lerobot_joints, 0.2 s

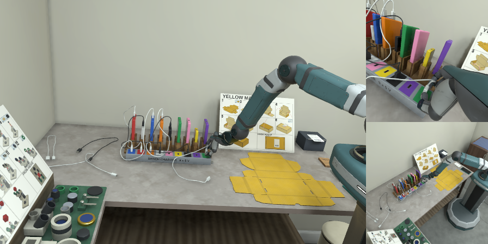R joints 58 71 84 -20 34, 443 -549 42, 40 -1 -91, 9 -99 5, 3, tips 20 34 107, 18 60 108, 7 45 62. Torso joints 767. Base. Camera 695 742 707, -9 -93 -37, -99 6 10
{"j1.pos": 57.8, "j2.pos": 70.8, "j3.pos": 84.1, "j4.pos": -20.4, "j5.pos": 34.3, "grip.pos": 3, "thumb_x.pos": 20.3, "thumb_y.pos": 34.5, "thumb_z.pos": 107.0, "index_x.pos": 18.3, "index_y.pos": 60.4, "index_z.pos": 108.3, "middle_x.pos": 6.6, "middle_y.pos": 44.9, "middle_z.pos": 62.5, "t1.pos": 767.4, "forward.pos": 0.0, "left.pos": 0.0, "turn_left.pos": 0.0}

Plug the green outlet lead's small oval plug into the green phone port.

{"j1.pos": 57.8, "j2.pos": 71.8, "j3.pos": 83.2, "j4.pos": -20.1, "j5.pos": 35.0, "grip.pos": 0, "thumb_x.pos": 22.0, "thumb_y.pos": 62.4, "thumb_z.pos": 85.2, "index_x.pos": 23.9, "index_y.pos": 34.4, "index_z.pos": 88.3, "middle_x.pos": 6.6, "middle_y.pos": 44.5, "middle_z.pos": 63.1, "t1.pos": 767.0, "forward.pos": 0.1, "left.pos": 0.0, "turn_left.pos": 0.0}
